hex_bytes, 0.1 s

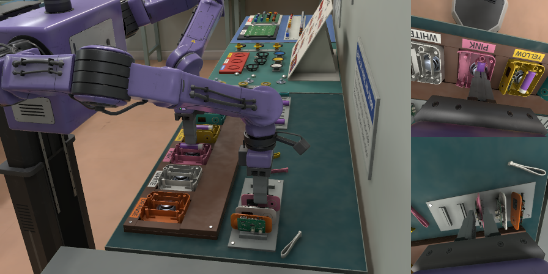R 87 572 857, 0 100 0, -21 0 -98, 21. L -75 551 1113, 0 100 0, 22 0 98, 2. Base. Camera 618, -3 44 90, 100 6 0

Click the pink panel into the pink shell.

800800800800800800C6A80180180A800800800FFF800800800
